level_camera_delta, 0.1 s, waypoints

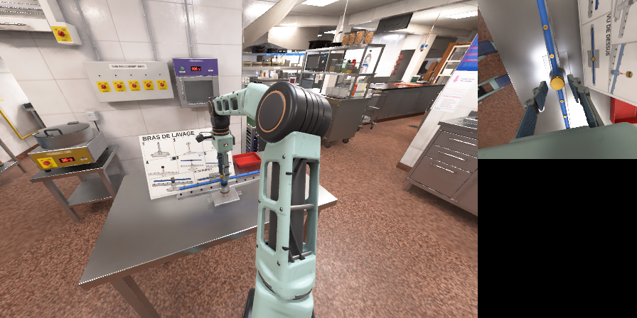R -66 408 566, 1 100 -1, -40 2 92, 50. Base. Camera 551, 0 51 86, 100 0 0

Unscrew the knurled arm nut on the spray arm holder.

R500500500500499501457 B500500500
